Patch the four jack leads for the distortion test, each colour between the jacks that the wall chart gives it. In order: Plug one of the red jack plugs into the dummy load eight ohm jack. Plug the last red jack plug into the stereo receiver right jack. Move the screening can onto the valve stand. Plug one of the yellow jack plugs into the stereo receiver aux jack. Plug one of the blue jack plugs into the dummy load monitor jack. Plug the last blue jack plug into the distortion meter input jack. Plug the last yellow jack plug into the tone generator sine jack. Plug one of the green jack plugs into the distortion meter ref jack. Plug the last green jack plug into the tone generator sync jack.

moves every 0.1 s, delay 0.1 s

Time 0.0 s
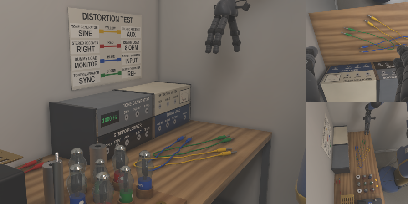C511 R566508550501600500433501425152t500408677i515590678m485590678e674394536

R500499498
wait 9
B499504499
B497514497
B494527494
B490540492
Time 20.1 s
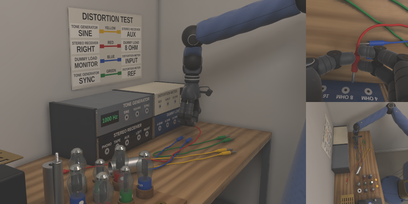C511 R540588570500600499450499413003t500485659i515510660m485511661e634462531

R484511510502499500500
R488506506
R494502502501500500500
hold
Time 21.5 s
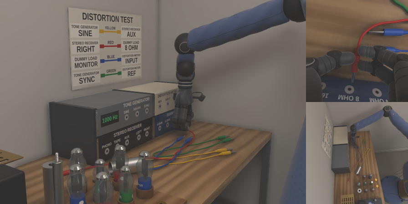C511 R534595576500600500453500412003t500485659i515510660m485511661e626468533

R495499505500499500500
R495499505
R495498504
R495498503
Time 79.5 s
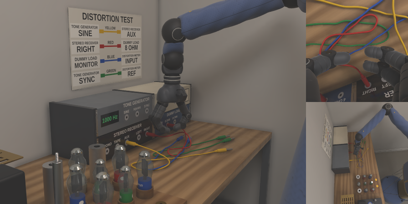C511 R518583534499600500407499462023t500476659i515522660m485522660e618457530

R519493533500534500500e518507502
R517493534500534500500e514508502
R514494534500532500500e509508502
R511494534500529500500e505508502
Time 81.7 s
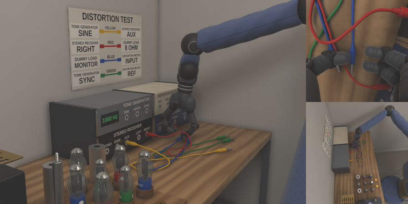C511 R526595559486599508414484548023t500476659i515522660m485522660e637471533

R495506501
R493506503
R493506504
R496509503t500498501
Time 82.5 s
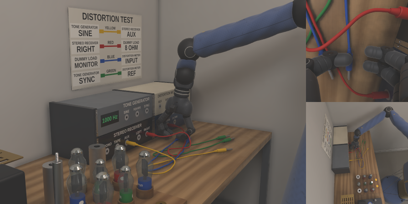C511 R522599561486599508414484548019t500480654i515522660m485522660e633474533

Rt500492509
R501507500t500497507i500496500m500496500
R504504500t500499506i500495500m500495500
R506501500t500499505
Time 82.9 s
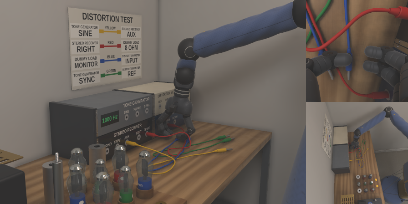C511 R522599561486599508414484549019t500480654i515522660m485522660e633474533

R505501500t500500504i500495500m500495500
Rt500500503i500495500m500495500
Rt500500503i500495500m500495500
Rt500500503i500495500m500495500
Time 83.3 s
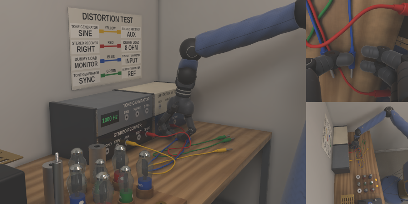C511 R524599561485599508414483549010t500483655i515516660m485515660e635474533

Rt500500503i500495500m500495500
Rt500501503i500495500m500495500
Rt500501503i500495500m500495500
Rt500501503i500495500m500495500
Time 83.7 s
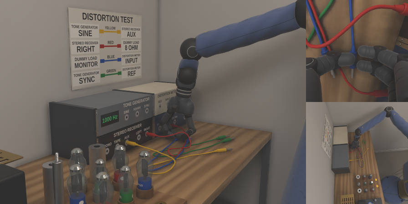C511 R524599561485599508414483549001t500486656i515510660m485510660e635474533

Rt500502503i500495500m500495500
Ri500496500m500496500
Rt500502503i500497500m500500499
Rt500502503
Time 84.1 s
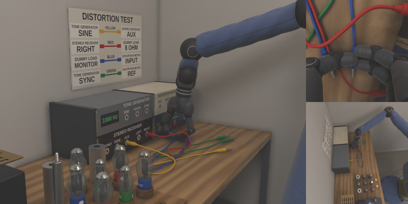C511 R524599561485599508414483548000t500490656i515505660m485507662e635474533

R501501498500500499500t500495503i500508500m500505498
R500497498498500496500t500484503i500515499m500515498e484494500
R499493498496500492500t500479503i500515499m500517499
R498493498495500490500t500482502i500512500m500511500
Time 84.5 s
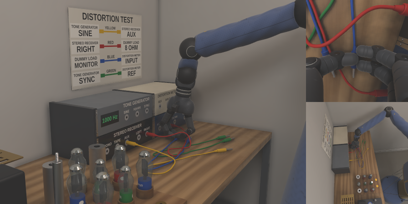C511 R524598561487599507414486549001t500487657i515510660m485512660e633473533

R498495498495500490500t500493500m500503500
R499496498497500493500t500502499
Rt500505500m500499501
Rt500504500
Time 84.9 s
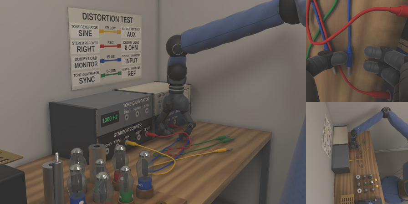C511 R523597561500600500413500549027t500472659i515522660m485523659e621470533

R501499499500500500500
R500503499
R500507499
R500509498
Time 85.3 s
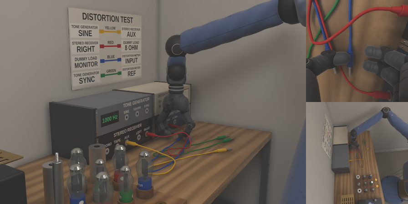C511 R524597561500600500413500549023t500476659i515522660m485522660e620470533

R500508498
hold
Rt500497504
Rt500496505
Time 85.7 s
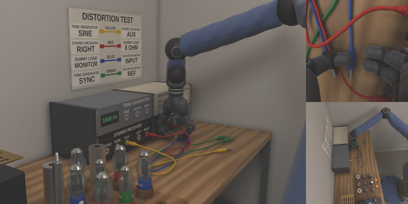C511 R524599560500600500413501549020t500479655i515522660m485522660e620471533

hold
Rt500495506
R500499499t500495507
R501495498t500494508
R503496497500500500500
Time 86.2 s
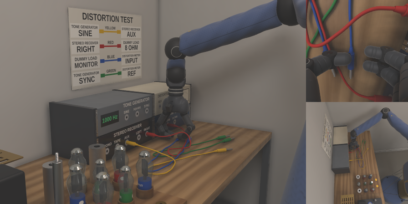C511 R524599560501600499413501549021t500479656i515522660m485522660e619471533

R504498497500500499500t500495505
R503501496499500499500t500496503
R502502496499500499500t500500499
R502502498t500503496
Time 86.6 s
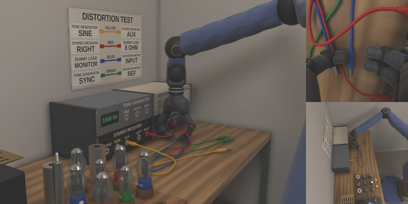C511 R525598560502600499413502549027t500473663i515522660m485522660e620471533

R501502499t500504496
R499501499t500503497
R497501500t500502498
R496502501
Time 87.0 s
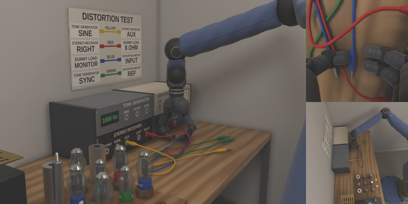C511 R525600560502600498413503549023t500476659i515522660m485522660e619472533

R497502501501500501500
R499503500501500502500
R500503499501500502500t500499500
R501503499
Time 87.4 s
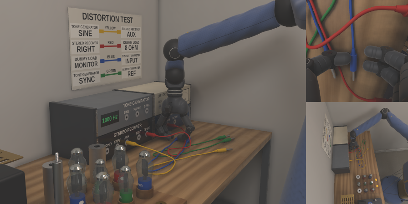C511 R523600560502600499413502549021t500478657i515522660m485522660e618472533

Rt500498502
R501503499501500501500
Rt500497503m500501500
Rm500501499
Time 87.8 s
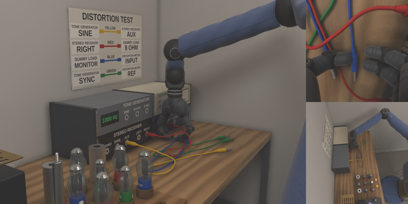C511 R523601561501600499413502549021t500478657i515522660m485521660e618472533

Rt500503502i500496500m500496500
R502502498t500504501i500495500m500495500
R502501498t500500501i500495500
Ri500495500m500495500
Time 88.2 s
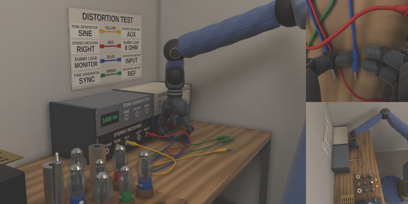C511 R523601561501600499413502549016t500481658i515520660m485519660e618472533

Ri500495500m500495500
Rt500498500i500495500m500495500
Ri500495500m500495500
Ri500495500m500495500
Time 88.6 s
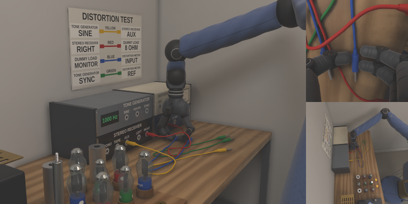C511 R524601560501600499413501549012t500479659i515514660m485513660e620473533

Ri500495500m500495500
Ri500495500m500500499
Ri500495500m500501500
Ri500495500
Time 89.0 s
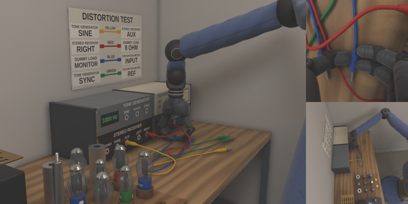C511 R524601560500600499413501549009t500478659i515509660m485509661e620473533

Rt500508497i500496497m500495498
Rt500514494i500493495m500489495
Rt500519491i500489492m500486493
Rt500515493i500490494m500488494
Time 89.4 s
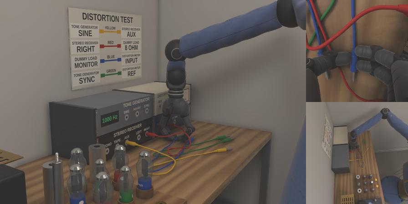C511 R524601560500600499413501549005t500480658i515506660m485509660e620473533

R500497499t500512494i500492495m500490495
R500492499500499500500t500510495i500493496m500491496e499495499
R501486499500498500500t500508496i500495497m500493497
R502480500500496500500t500505498i500497498m500495498
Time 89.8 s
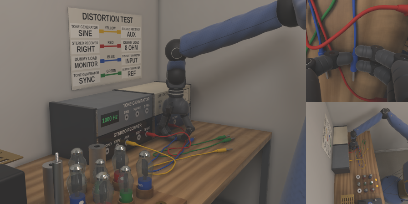C511 R524600560500600499413501549004t500481659i515506660m485509660e620471533

R505477502500494500500
R509477509500488500500
R514479517500481500500
R519484526500476500500e507489498
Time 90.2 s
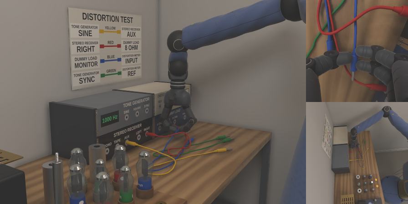C511 R526591563500600499408500539004t500481659i515506660m485509661e623467532

R523489532500472500500e506490498
R525494534501469499500e505495499
R525497535501469499500
R525498536501469500500e505508502
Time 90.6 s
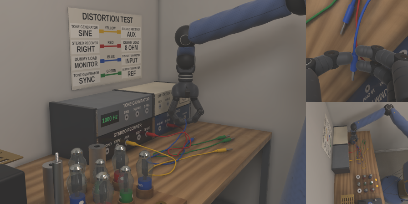C511 R535587576500600499400500499004t500481659i515506660m485509661e627462531

R525498536501468500500e504509502
R526499536501468500500e503510502
R524498536501469500500e499512503
R524500535501469499500
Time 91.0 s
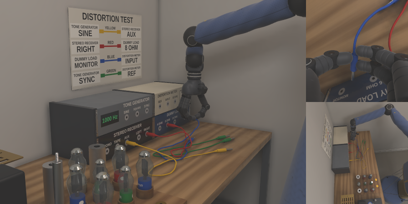C511 R546587592500600499412499453004t500481659i515507660m485509661e631464532

R521501534501471500500e490511503
R515505528501476500500e490515503
R509509521501482500500e486515503
R502511513501490499500e485514502
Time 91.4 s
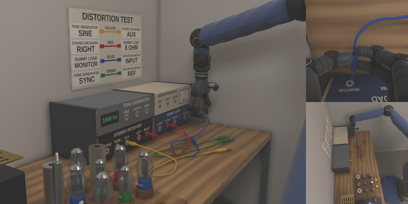C511 R556589607500600499439499421004t500481659i515507660m485509661e629468532

R497510505e485513502
R496505500501500500500e489509502
R499500498e494505501
hold
